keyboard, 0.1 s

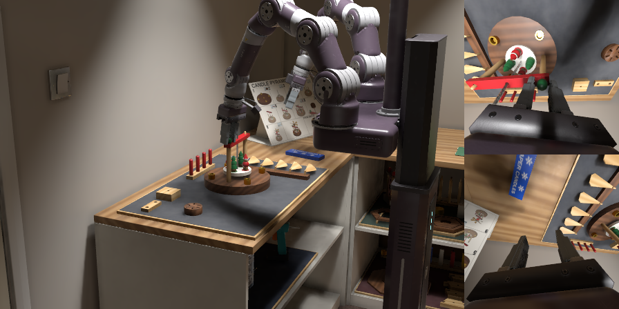R 228 495 2426, -34 94 0, 0 0 -100, 56. L -12 533 2011, -13 98 12, -65 0 -76, 30. Base. Camera 728, 0 28 96, 100 0 0

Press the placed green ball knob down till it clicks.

L> a1 r6
